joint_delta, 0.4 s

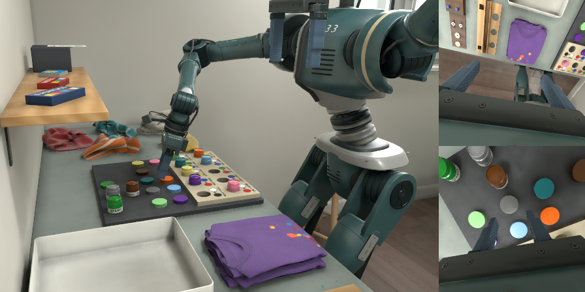R joints 81 35 -108 100 -121 67 -92, 496 -153 802, 30 -6 -95, -21 -98 0, 52. L joints -14 128 34 109 130 -91 36, 367 303 1161, 0 0 -100, 0 -100 0, 110. Torso joints 385. Base. Camera 739 903 1213, -35 -89 -30, -93 36 2

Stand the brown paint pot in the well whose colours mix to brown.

R503435529311581469359500 B500500500
